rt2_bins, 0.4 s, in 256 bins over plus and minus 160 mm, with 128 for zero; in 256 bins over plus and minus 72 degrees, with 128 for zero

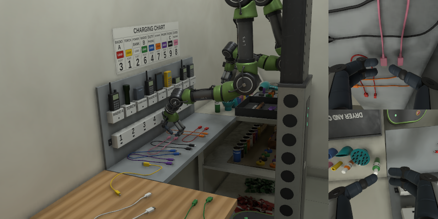R 336 -322 200, 23 1 -97, 0 100 1, 21, tips 0 -20 130, 12 18 131, -12 18 131. L 442 187 28, -6 -21 -98, 99 -15 -3, 21, tips 0 19 129, 12 -18 130, -12 -18 130. Base. Camera -357 1669 646, 48 -83 -27, -87 -48 -6

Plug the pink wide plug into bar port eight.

0 128 128 128 128 128 128 212 128 128 128 128 128 128 128 128 128 127 126 125 128 128 128 214 128 128 128 128 128 128 128 128 128 128 128 128
